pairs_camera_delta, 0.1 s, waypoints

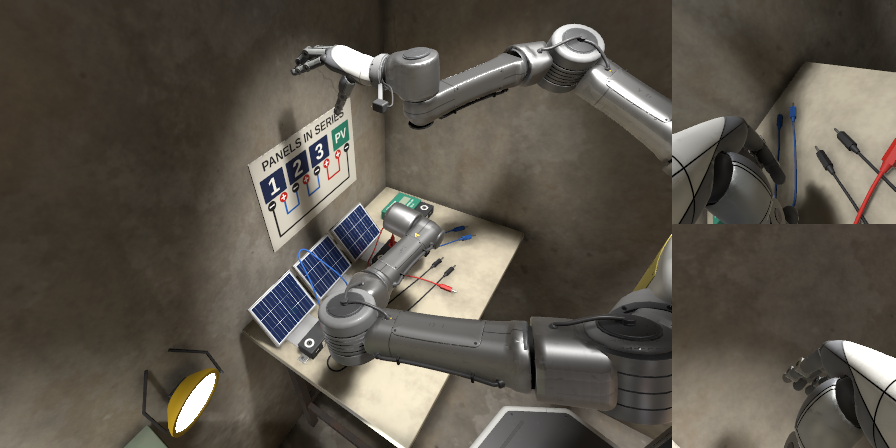R -40 -293 820, -53 24 81, -68 -69 -24, 104, tips 9 -10 133, 25 112 135, 7 113 135, -11 113 131. L 241 75 1110, -5 62 78, -75 50 -44, 13, tips 16 -30 122, 18 -72 123, 7 -47 80, -11 -43 71. Base. Camera 915, -10 -74 -66

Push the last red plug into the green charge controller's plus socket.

R: position x=+0 y=+0 z=+0 rotation rx=-0.5 ry=+0.3 rz=-0.6 thumb thumb_x=+0 thumb_y=+0 thumb_z=+0 index index_x=+0 index_y=+0 index_z=+0 ring ring_x=+0 ring_y=+0 ring_z=+0 | L: position x=+11 y=+14 z=-6 rotation rx=-6.9 ry=+2.6 rz=-6.4 grip=-1 thumb thumb_x=+0 thumb_y=+0 thumb_z=+0 index index_x=+0 index_y=+0 index_z=+0 middle middle_x=+0 middle_y=+0 middle_z=+0 ring ring_x=+0 ring_y=+0 ring_z=+0 | base forward=+0 left=+0 turn_left=+0.0
